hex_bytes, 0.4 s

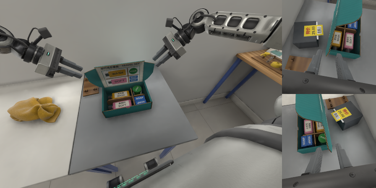R 75 275 431, -67 74 -6, -23 -13 96, 33. L -264 274 348, 63 73 26, 25 13 -96, 33. Base. Head -23 50. Camera 1274, 0 77 64, 100 0 0

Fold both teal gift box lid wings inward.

7F97FC8C8800800800B2B8077F98DC8007FC80DB3E800800800800800
